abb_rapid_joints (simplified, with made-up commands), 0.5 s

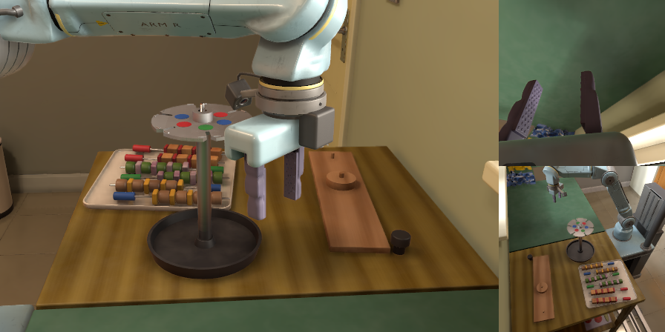R joints 6 24 -8 66 -33 108 0, 576 -105 249, 3 -3 -100, 74 67 0, 47. Torso joints 510. Base. Camera 473 -604 510, 11 90 -42, 99 -11 2
MoveAbsJ [6.0,23.5,-7.9,65.7,-32.8,107.9,-0.1], v10, fine, tool0;
g_MoveTo 47.5;
Set_torso [510.4];
Set_base [0.0,0.0,0.0];

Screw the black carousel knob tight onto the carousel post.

MoveAbsJ [1.9,27.5,0.4,68.9,-27.6,85.4,-10.9], v300, fine, tool0;
Set_base [0.0,0.2,0.0];
